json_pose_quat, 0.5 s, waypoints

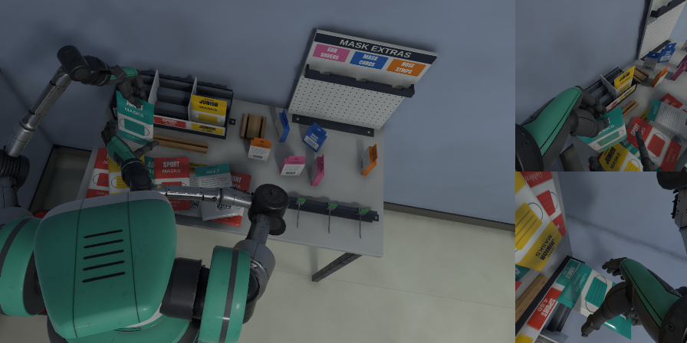R 465 117 973, 91 -14 -39, 15 99 0, 96, tips 16 -20 120, 22 109 122, 4 109 124, -13 110 121, -28 101 104. L 525 104 1062, -26 -32 -91, -94 30 16, 0, tips 17 -40 124, 24 -52 126, 4 -52 124, -12 -49 122, -28 -50 109. Base. Camera -65 -170 2043, 41 -7 -91, 12 -98 13
{"right": {"position": [0.465, 0.117, 0.973], "rotation": [0.550, 0.061, 0.832, -0.042], "gripper": 0.096, "thumb": [0.016, -0.020, 0.120], "index": [0.022, 0.109, 0.122], "middle": [0.004, 0.109, 0.124], "ring": [-0.013, 0.110, 0.121], "little": [-0.028, 0.101, 0.104]}, "left": {"position": [0.525, 0.104, 1.062], "rotation": [0.205, 0.589, -0.780, 0.051], "gripper": 0.000, "thumb": [0.017, -0.040, 0.124], "index": [0.024, -0.052, 0.126], "middle": [0.004, -0.052, 0.124], "ring": [-0.012, -0.049, 0.122], "little": [-0.028, -0.050, 0.109]}, "base": [0.000, 0.000, 0.000]}

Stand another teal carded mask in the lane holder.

{"right": {"position": [0.439, 0.034, 0.945], "rotation": [0.381, -0.015, 0.924, -0.027], "thumb": [0.015, -0.018, 0.120], "index": [0.022, 0.111, 0.121], "middle": [0.004, 0.112, 0.123], "ring": [-0.013, 0.113, 0.118], "little": [-0.028, 0.109, 0.099]}, "left": {"position": [0.599, 0.161, 1.115], "rotation": [0.108, 0.638, -0.745, 0.161], "gripper": 0.001, "thumb": [0.017, -0.059, 0.116], "index": [0.020, -0.039, 0.121], "middle": [0.005, -0.050, 0.123], "ring": [-0.012, -0.046, 0.120], "little": [-0.028, -0.049, 0.109]}}
